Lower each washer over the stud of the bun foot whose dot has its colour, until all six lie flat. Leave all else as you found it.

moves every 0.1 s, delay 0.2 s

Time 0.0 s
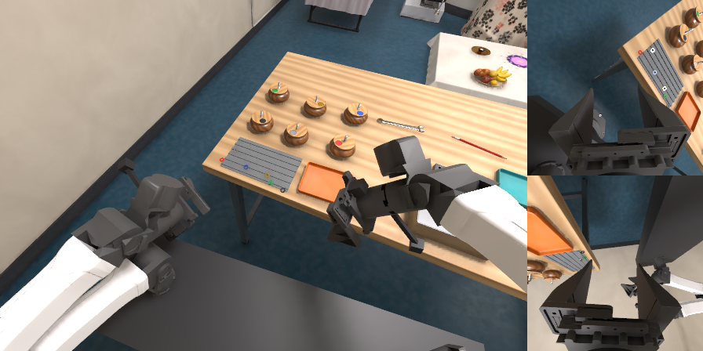C556 R539632300437576515451476416075 L443637328510574567578452541075

hold
L500499501500499499500
L501497501500498498500
L505494507499492491500
L510489514498484480500
L517488525495471467500
L525487536493460454460
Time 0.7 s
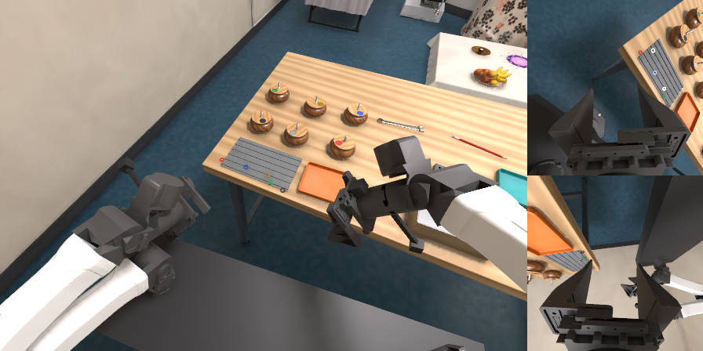C556 R539632300437576515451476416075 L443636328509575565576452544075

L532490544491452447460
L537493549490448445460
L539498551488448446477
L539502552487448447500
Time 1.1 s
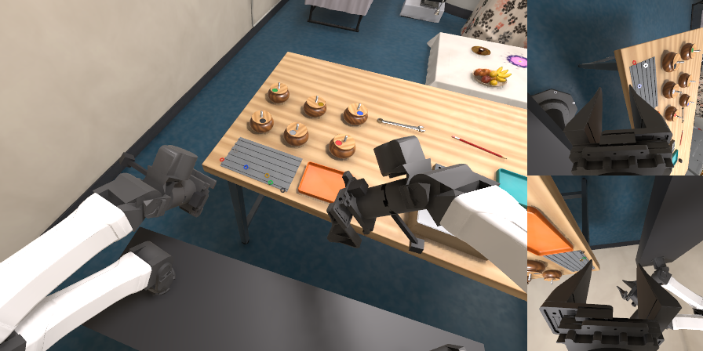C556 R539632300437576515451476416075 L449634339513578561531438572029

L538507553486448449500
L539512554485448450500
L539516557484448451500
L539519559484449453500
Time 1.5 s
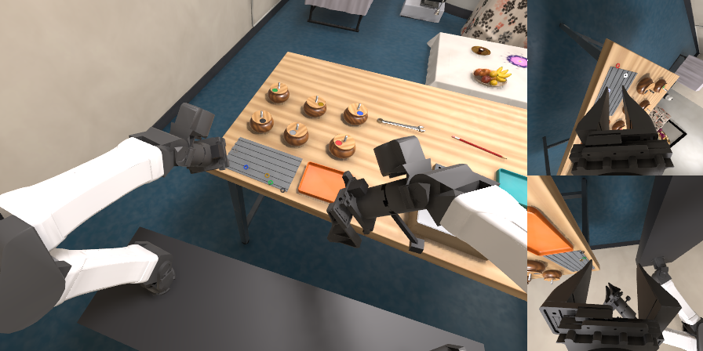C556 R539632300437576515451476416075 L457635353517579559475446580023

L536522559485453457500
L533524557487458463500
L526525546490467471500
L518523533492476479500
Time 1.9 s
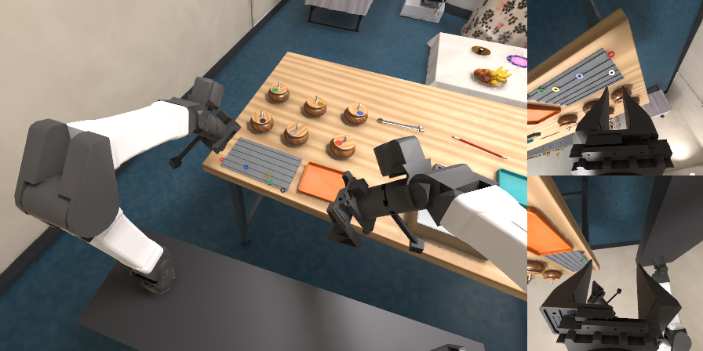C556 R539632300437576515451476416075 L466642371522580556425477562023

L511519518495485486500
L507514508497491491500
L505509503
hold
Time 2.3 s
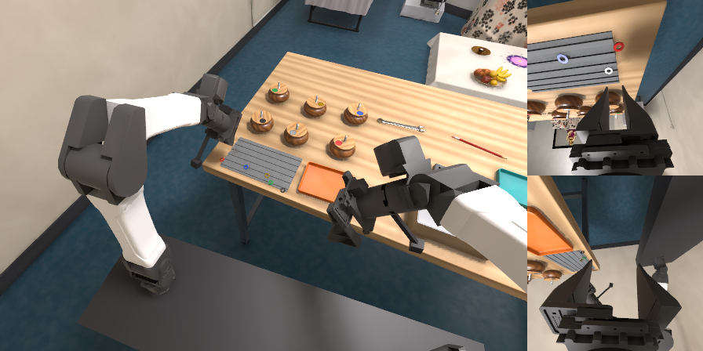C556 R539632300437576515451476416075 L470650380524580554410497543023

L503503502500499498500
hold
hold
L502501503
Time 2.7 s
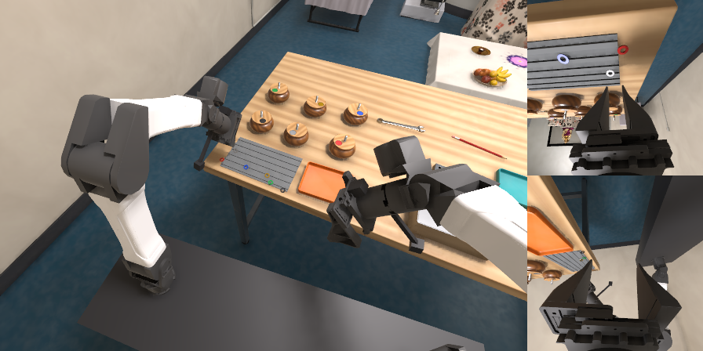C556 R539632300437576515451476416075 L470651380525580554409500541023

L503503503501500500500
L505506504502499500500
L508509507504499500500
L509512509
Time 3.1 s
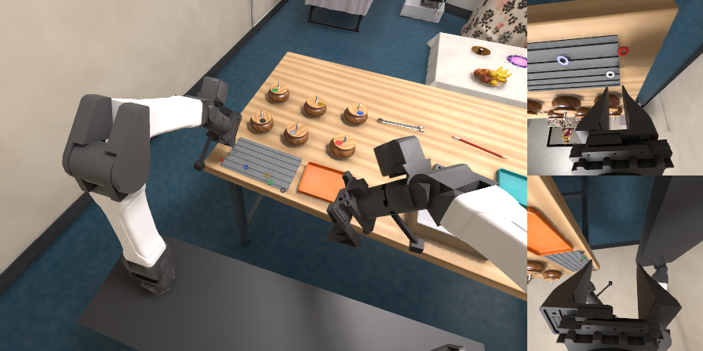C556 R539632300437576515451476416075 L471652380525581554409500541023

L509514510504498501500
L508513510
L506511508
L504508506503499500500
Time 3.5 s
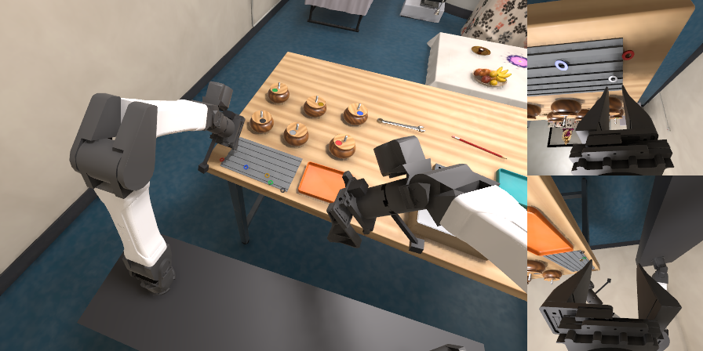C556 R539632300437576515451476416075 L473656381524580555409499541023

hold
L502502504502499500500
hold
hold
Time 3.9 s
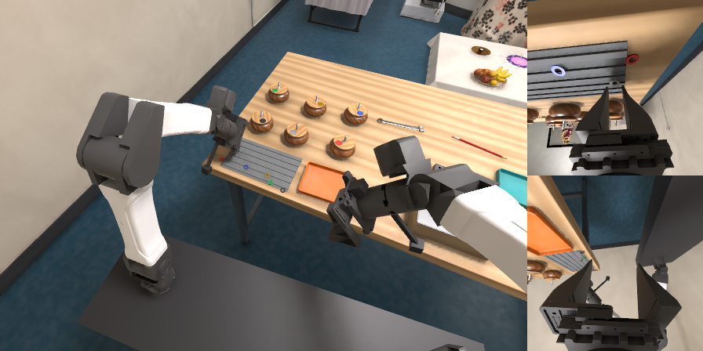C556 R539632300437576515451476416075 L474658382523579556409498541023

L500501502
L501503502500499499500
L501505501499499499500
L501506501
L501505501
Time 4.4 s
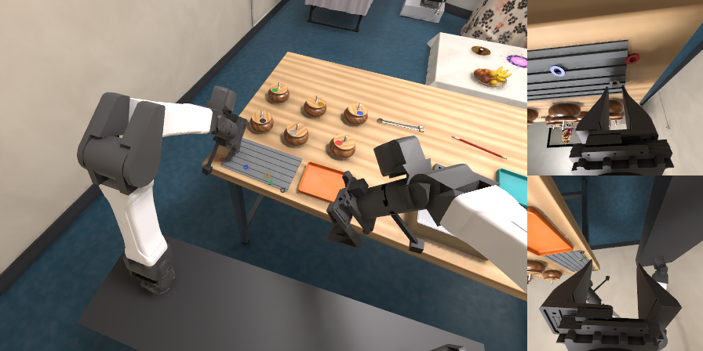C556 R539632300437576515451476416075 L474659382523579557409497541023

L502504502
L502503502
hold
hold
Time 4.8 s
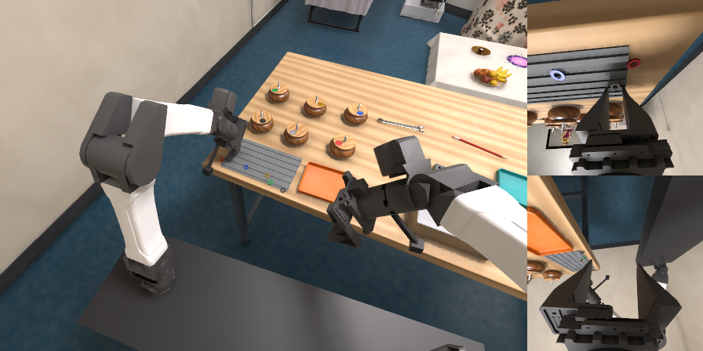C556 R539632300437576515451476416075 L474660382523580556409498541023

L501501502500500500500
L500501502501501501500
hold
L500502502
L500502502501501501497
hold
L500502503501501501500
L499502503501501501497
hold
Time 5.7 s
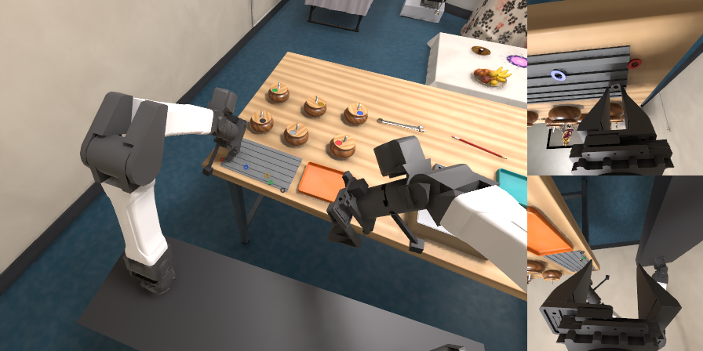C556 R539632300437576515451476416075 L474660382523580555409498541020

hold
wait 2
L500501503501501501497
L500501503501501501496
hold
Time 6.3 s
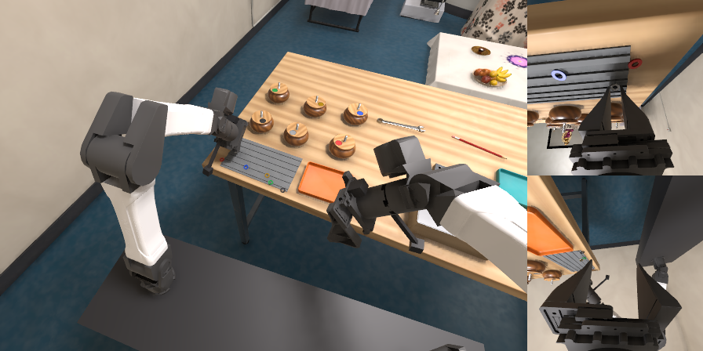C556 R539632300437576515451476416075 L474660382523580555409498541016

hold
L500497501
L501492499500500500496
L501487498499500500509
L503482498499499501500
L513480500498500501500
L526479503497501502500
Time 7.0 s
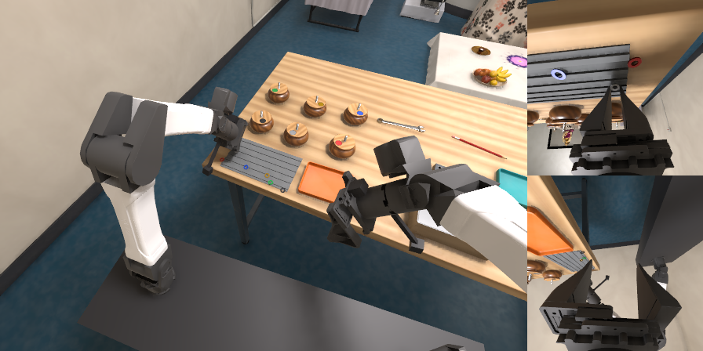C556 R539632300437576515451476416075 L475659382523580555409498542015

L543474509498503501500
L557473514499505500500
L566473514500506500509
L572473514501507499500
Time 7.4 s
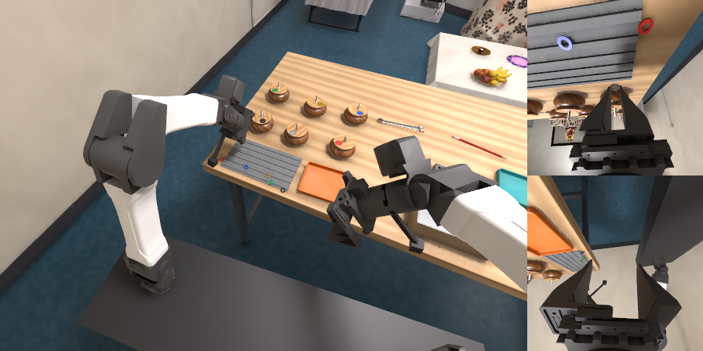C556 R539632300437576515451476416075 L485650386526578556411497545016

L572477512501507499500
L569481510501507499500
L562487507501506499500
L552493505501505499500
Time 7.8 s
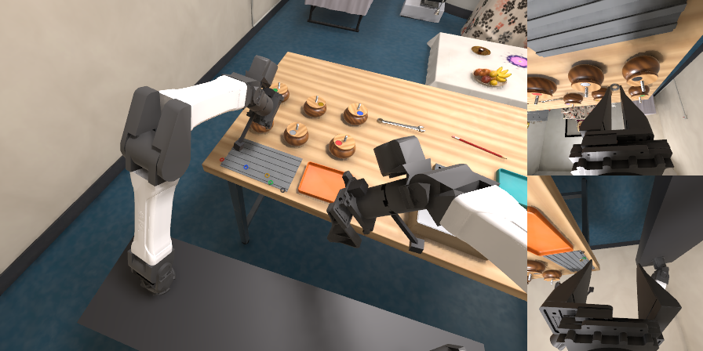C556 R539632300437576515451476416075 L508639393534574558415498553016

L536501502499503500500
L522508501
L510512500497500502500
L502513499
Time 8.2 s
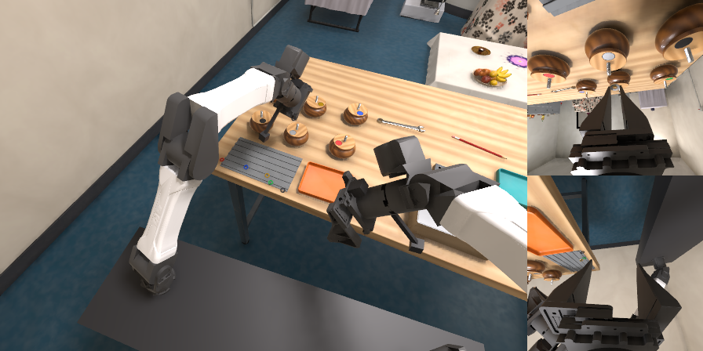C556 R539632300437576515451476416075 L524635396540571559419498558016

hold
L498507499498499502500
hold
hold
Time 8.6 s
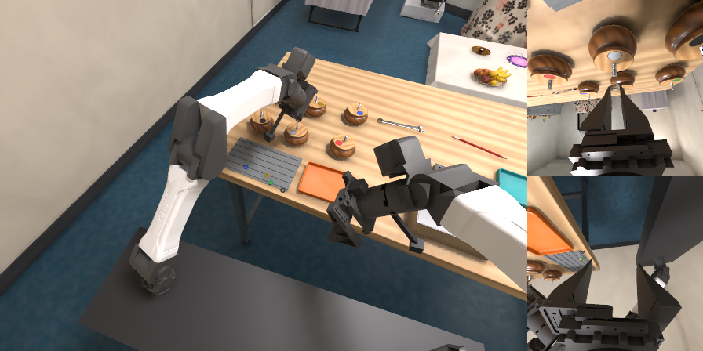C556 R539632300437576515451476416075 L527638397540572557419498559016

L499505500499500502500
L499507502500501502500
L500509502500502502500
L500511502
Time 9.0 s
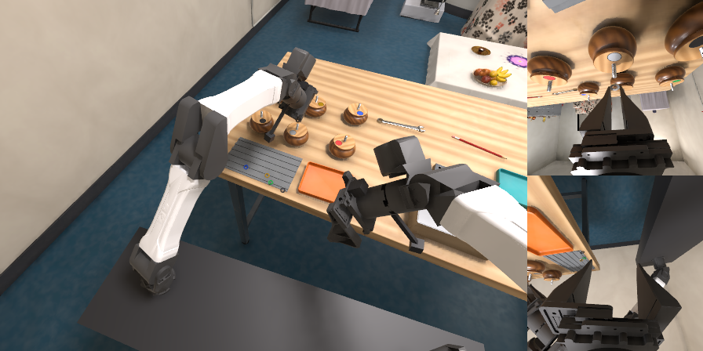C556 R539632300437576515451476416075 L527638397540572557419498559016

L500511502500502502500
L501512502500502502500
L501510502
L502509503
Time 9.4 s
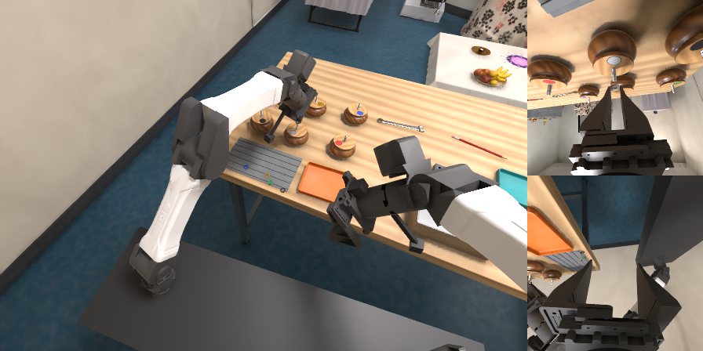C556 R539632300437576515451476416075 L527640397539573556420497560016

L503507504
L504506505
L504505505502501499500
hold
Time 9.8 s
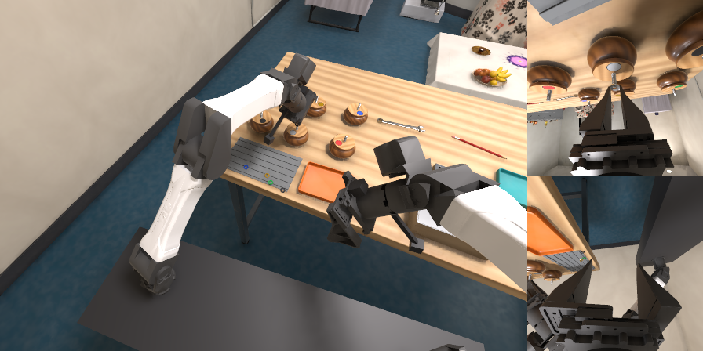C556 R539632300437576515451476416075 L527643397538574555420497560016

hold
hold
hold
L501503502500500500500
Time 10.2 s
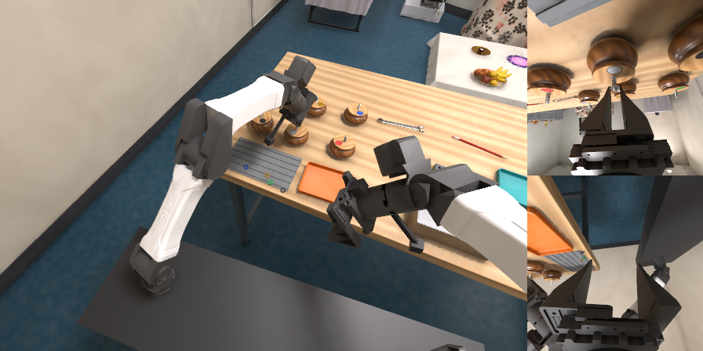C556 R539632300437576515451476416075 L528644398539574555420497560016

L501506501499500500500
L501509501
L501511501498499500500
L501511501
L502511501498499500510
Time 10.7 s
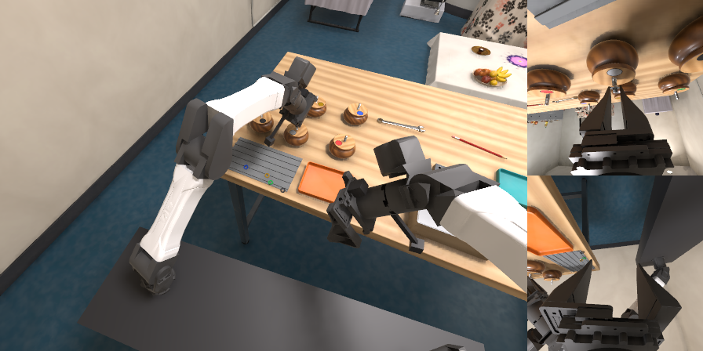C556 R539632300437576515451476416075 L528645398538574555420497560016

L502506501499499500507
L502503501
hold
hold
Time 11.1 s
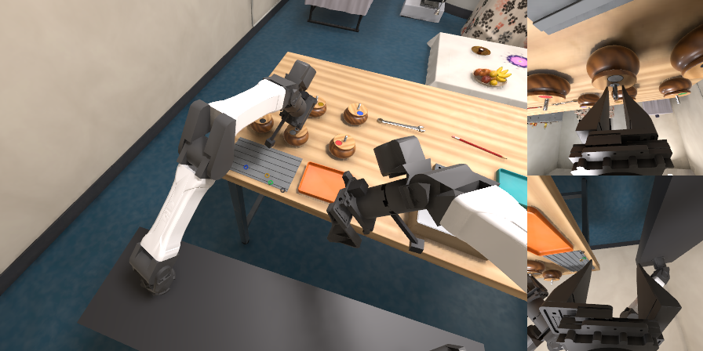C556 R539632300437576515451476416075 L528648398538575554420497560023

hold
L500495500501500499500
L500487500502500498500
L495481500502496497500
L487476499501489495500
L472482493495476495500
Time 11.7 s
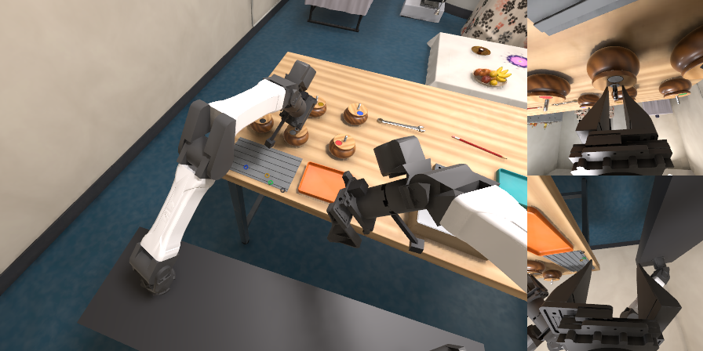C556 R539632300437576515451476416075 L527646398538575555420497560023

L456492488489463495500
L442502484485453496500
L431511480483446497500
L425515477483442498500
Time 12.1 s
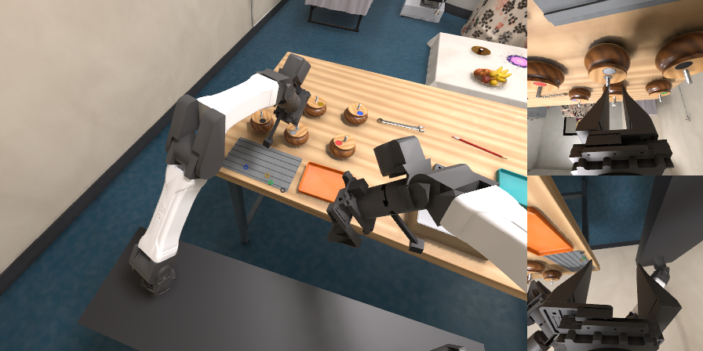C556 R539632300437576515451476416075 L519642395528576558408504540023

L422515474486439498500
L422514473489438499500
L421513472493437500500
L421513472496438502500
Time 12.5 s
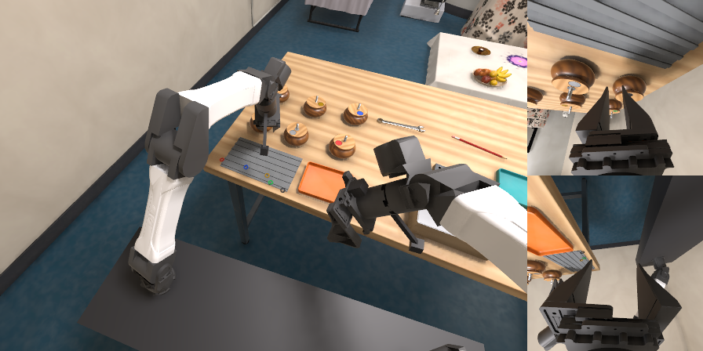C556 R539632300437576515451476416075 L497647389500585553401508488023

L422513471499440504500
L427513471501446505500
L435513472503453506500
L450513479504464505500
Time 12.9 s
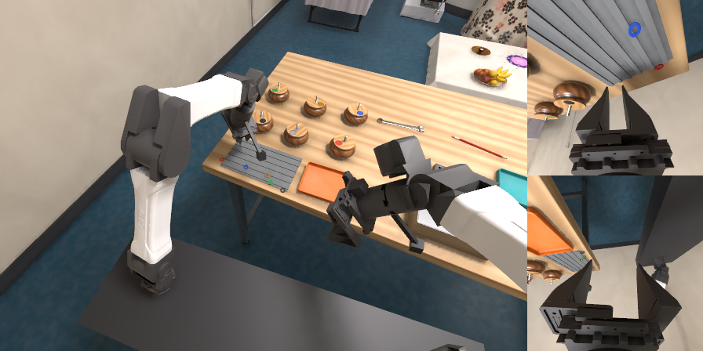C556 R539632300437576515451476416075 L475651380472587540422504438023

L465513487504474503500
L479512494504484502500
L489511498503491501500
L495507501
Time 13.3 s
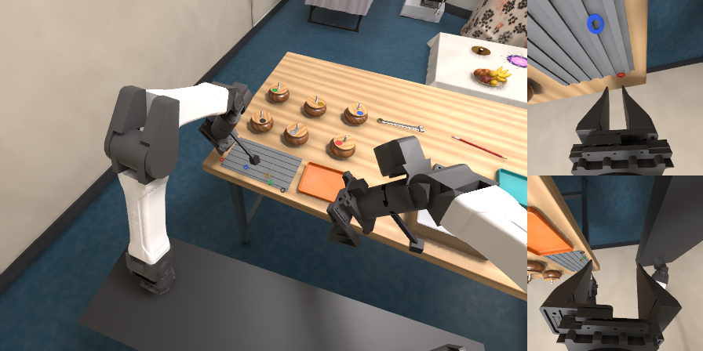C556 R539632300437576515451476416075 L463656374458585531442501418023

hold
hold
hold
L500502503501499500500
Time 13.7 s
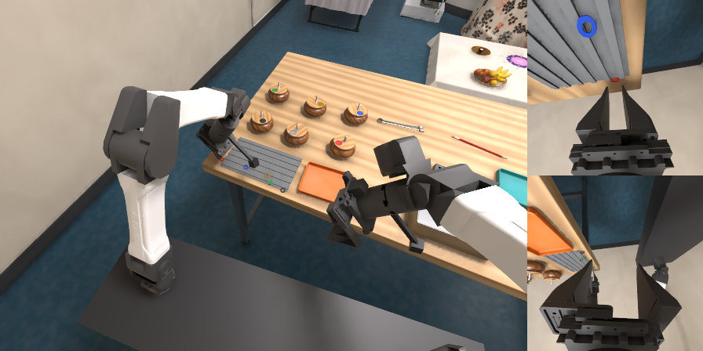C556 R539632300437576515451476416075 L461658373456585529446501416023

L501506502499500500500
L501509501
L501510501498500500500
L501508501
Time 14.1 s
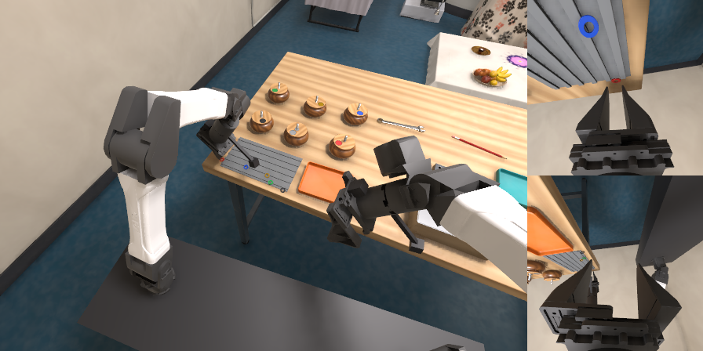C556 R539632300437576515451476416075 L461659373456585529446501416023

L501507502499500500500
hold
hold
hold
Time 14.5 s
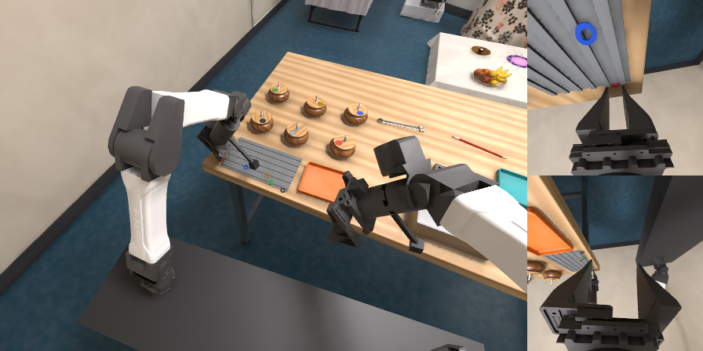C556 R539632300437576515451476416075 L461661373455585527446499416023

L501502501499502500500
L500502500499504500497
hold
L500502500498503501497
hold
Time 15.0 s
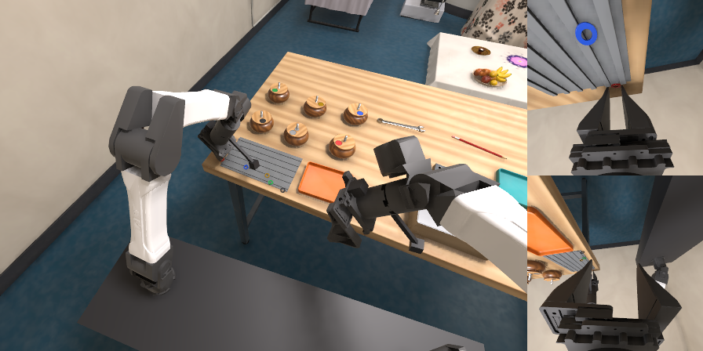C556 R539632300437576515451476416075 L461661373455585528446499416020

hold
L500502499499501500497
hold
hold
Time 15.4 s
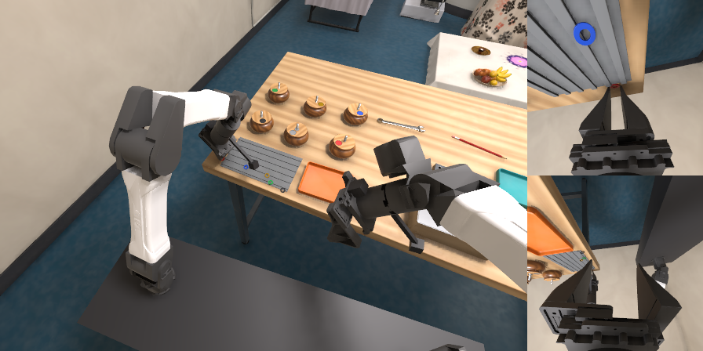C556 R539632300437576515451476416075 L461661374456585528444498417016

L499497500500500500496
L499492500500500500509
L503487500499502500500
L508482500498506499500
L520480505498513497500
L531481510499520496500
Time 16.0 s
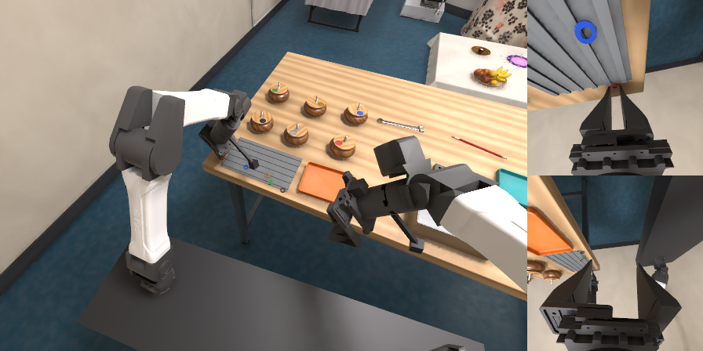C556 R539632300437576515451476416075 L462659374456585529444499417015

L545481516500527495500
L554480520501532495500
L560481522503534495500
L562482521505536495500
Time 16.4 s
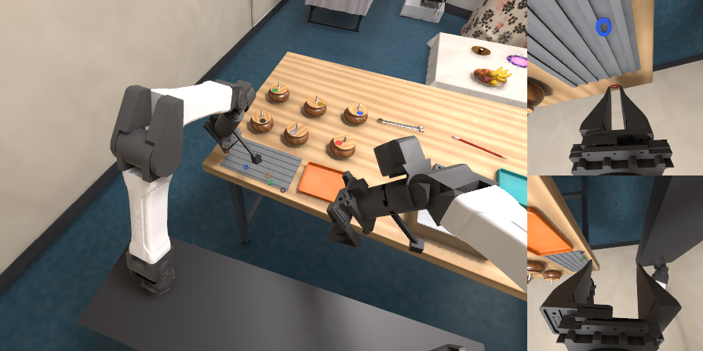C556 R539632300437576515451476416075 L469654377462586535433501425016

L563483519506537495500
L564483519507537496500
L567483519509538496500
L569482519510538497500
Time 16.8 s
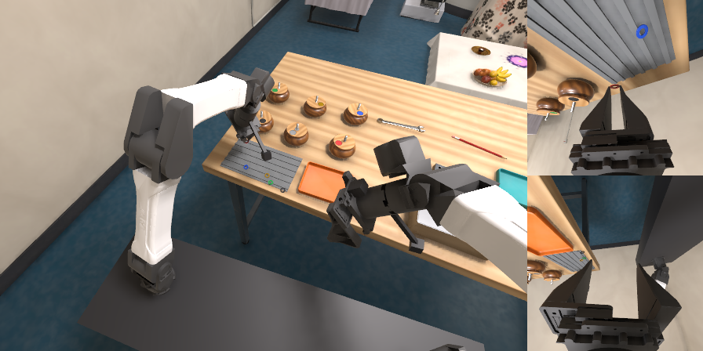C556 R539632300437576515451476416075 L488647383481585549412508453016

L571483515512538498500
L573483513513538498500
L573484509515538498500
L573484507516537498500
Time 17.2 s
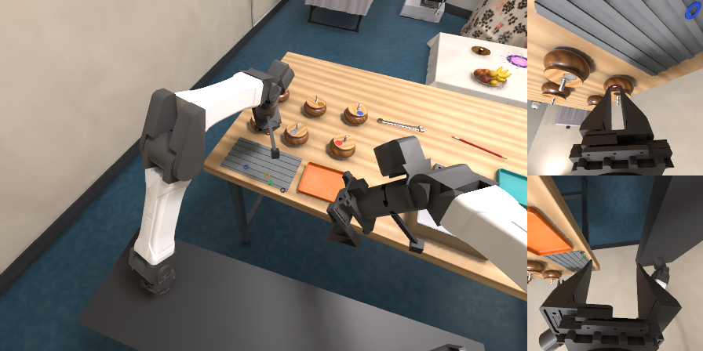C556 R539632300437576515451476416075 L507642388503580559402513486016

L573484506518537498500
L574483506520536498500
L573483503521536498500
L573483499523535499500
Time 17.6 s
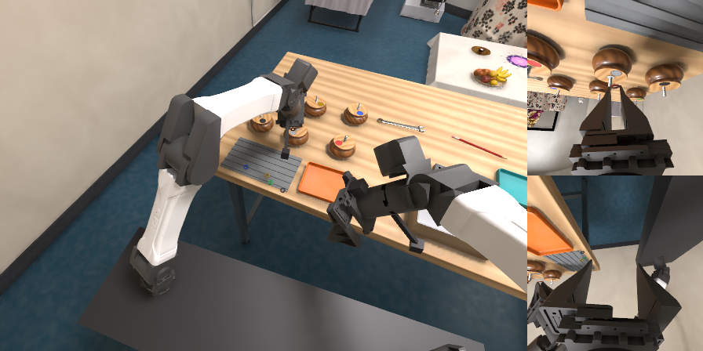C556 R539632300437576515451476416075 L525639389522573564403514517016

L573484495523535499500
L572486492524533499500
L567490490522530499500
L559495488519526499500
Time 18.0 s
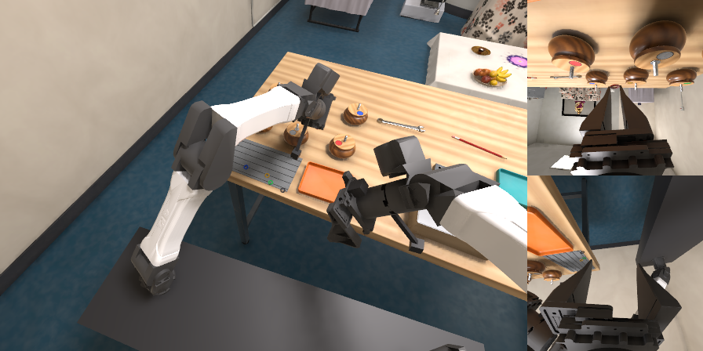C556 R539632300437576515451476416075 L545636388544562565414509550016

L545501491515520499500
L531505494510514499500
L518508498506509500500
L509507501
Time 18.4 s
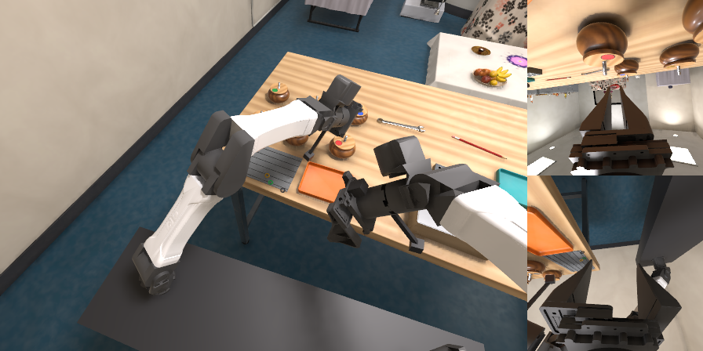C556 R539632300437576515451476416075 L564636383561550561431497572016

hold
hold
L503501501
hold
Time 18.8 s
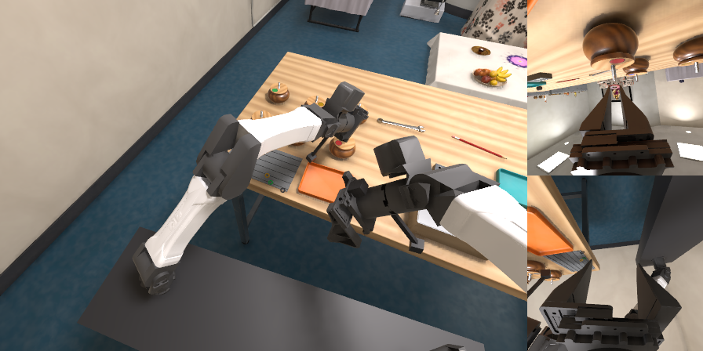C556 R539632300437576515451476416075 L566638383564549559434495575016

L502502501501501500500
L499505501501501502500
L497509501500502504500
L497511501500502505500
L497511501
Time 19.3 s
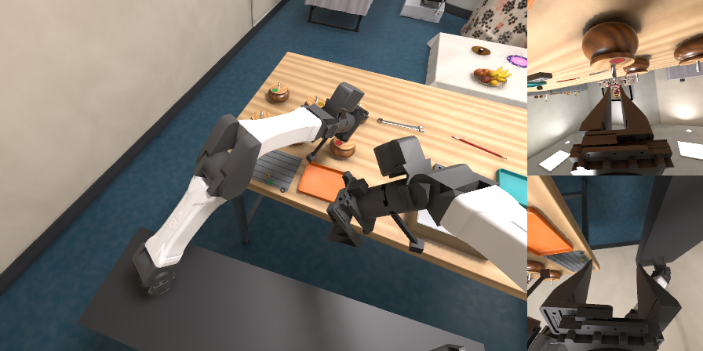C556 R539632300437576515451476416075 L566639383564549559435494575016

L499510501500501503500
L501508501501501502500
L502506502501501501500
L503505502502501500500
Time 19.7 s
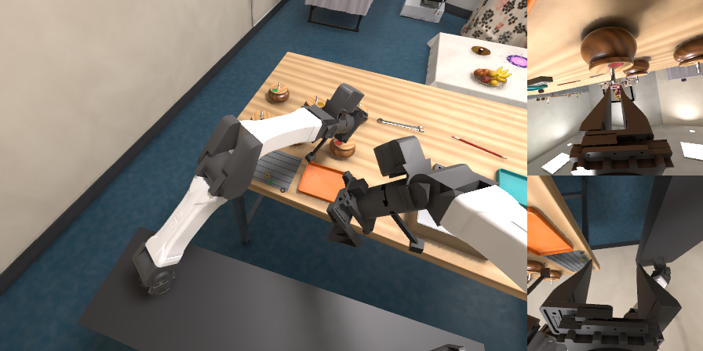C556 R539632300437576515451476416075 L566640383563550559435492576016

L503505502
L503506502
hold
hold
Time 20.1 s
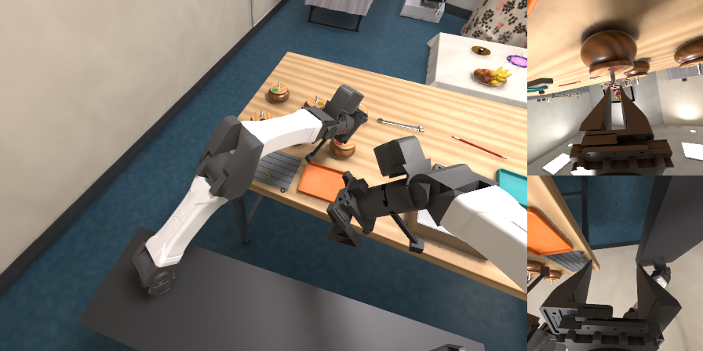C556 R539632300437576515451476416075 L566641384564550559436492576016

hold
hold
L501504500500500500500
L502504500499500499500
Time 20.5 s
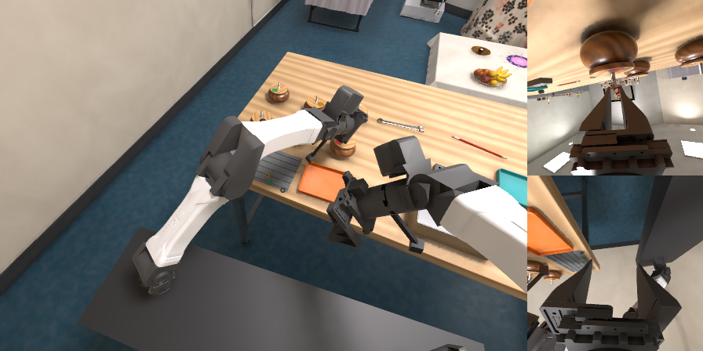C556 R539632300437576515451476416075 L567641384564549559436492576016

L502505501499499499500
L503506501
hold
hold
hold
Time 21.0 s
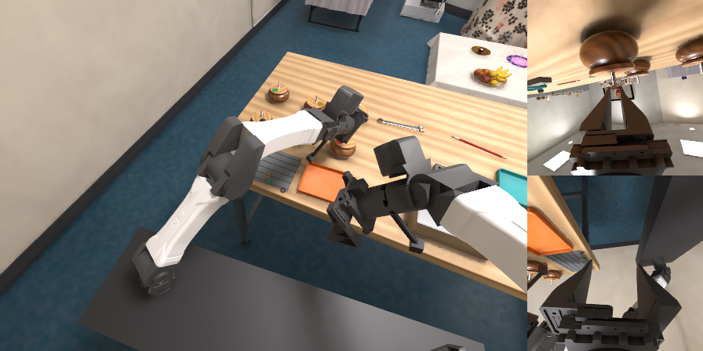C556 R539632300437576515451476416075 L568641384565548560435492576016

hold
L500500500499500500500
L500493500500500500500
L499488499501500500500
L498487498501500499500
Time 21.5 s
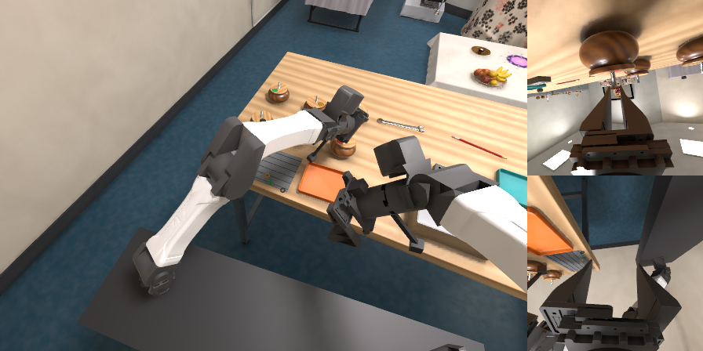C556 R539632300437576515451476416075 L568641385565547560435493576016

L495490497
L494492497501500500500
hold
hold
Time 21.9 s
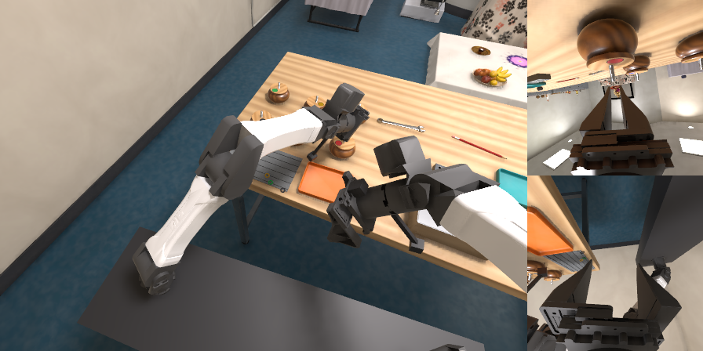C556 R539632300437576515451476416075 L567638384565547560435493576016

L500494500
hold
hold
L499495499500500500500
L497498497498499501500
